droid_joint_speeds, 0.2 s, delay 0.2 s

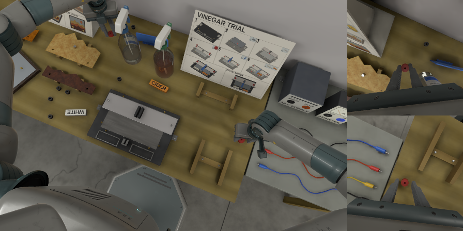R joints 92 55 -124 116 -104 61 -131, 501 -324 29, 0 0 -100, -26 96 0, 45. L joints 80 42 -94 65 -93 77 56, 729 394 74, 1 1 -100, 52 -86 0, 25. Torso joints 834. Base. Camera 236 -123 974, 25 11 -96, 38 -92 0

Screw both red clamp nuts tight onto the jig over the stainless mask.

[-0.02, 0.00, 0.00, -0.02, 0.00, -0.01, -0.02, 0.65, 0.02, 0.43, 0.02, 1.04, -0.16, 0.09, 1.41, 1.00, 0.000, 0.000, 0.000, 0.00]
